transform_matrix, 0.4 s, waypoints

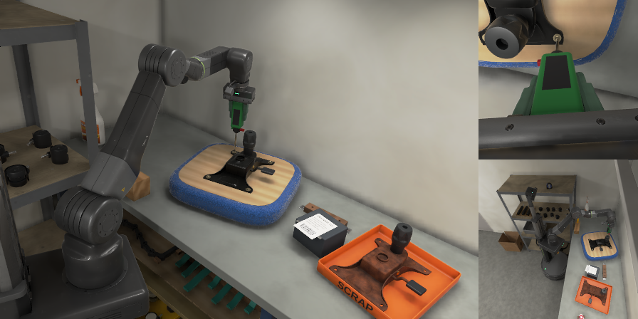R 661 370 1163, 13 12 -98, -69 72 0, 42. Base. Camera -20 -822 1711, 45 76 -47, 88 -46 9
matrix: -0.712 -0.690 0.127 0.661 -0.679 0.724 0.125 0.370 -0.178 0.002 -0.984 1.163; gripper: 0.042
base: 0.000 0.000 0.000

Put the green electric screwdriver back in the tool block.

matrix: -0.700 -0.705 0.117 0.660 -0.694 0.709 0.122 0.370 -0.169 0.005 -0.986 1.170; gripper: 0.032
